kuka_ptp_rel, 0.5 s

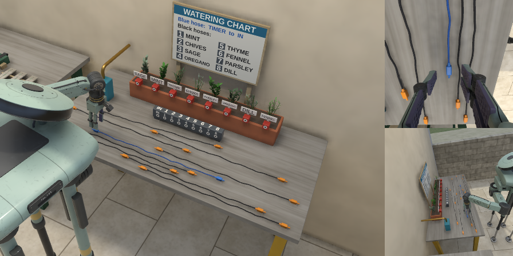R joints -91 104 78 119 -104 -96 -126, 578 220 71, -1 9 -100, -99 -11 0, 47. Torso joints 591. Base. Camera -378 -838 1320, 64 36 -67, 54 -84 6

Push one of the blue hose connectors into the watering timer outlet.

PTP_REL {A1 -0.03, A2 -0.94, A3 1.27, A4 0.63, A5 1.31, A6 0.81, A7 -1.02}
GRIP(25.6)
